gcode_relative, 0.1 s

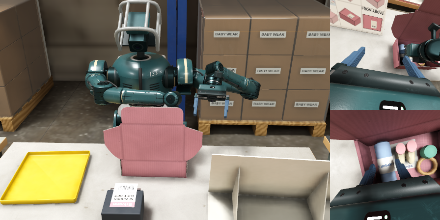R 532 135 63, 40 -3 -92, -6 -100 0, 56. L 455 288 189, 79 -16 -59, -20 -98 0, 107. Base. Camera 1671 96 827, -89 1 -45, 2 100 -1

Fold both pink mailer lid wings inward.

T1 G91 G1 X-2.2 Y-4.6 Z20.2 A0.1 B-0.2 C0.0 S65.5
